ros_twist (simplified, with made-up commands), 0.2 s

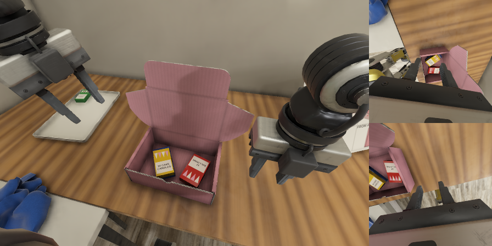R 295 -103 148, 0 0 -100, -3 -100 0, 40. L 301 267 238, 14 -15 -98, 93 -33 18, 49. Base. Head 14 45. Camera 119 20 429, 69 17 -71, 24 -97 0

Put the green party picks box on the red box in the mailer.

right_twist: {linear: {x: 0.000, y: 0.000, z: 0.000}, angular: {x: 0.00, y: 0.00, z: 0.00}}
right_gripper: {position: 0.040}
left_twist: {linear: {x: 0.057, y: 0.223, z: 0.045}, angular: {x: -0.28, y: -0.08, z: 1.04}}
left_gripper: {position: 0.049}
cmd_vel: {linear: {x: 0.000, y: 0.000}, angular: {z: 0.00}}
head: {pan: 0.00, tilt: 0.00}
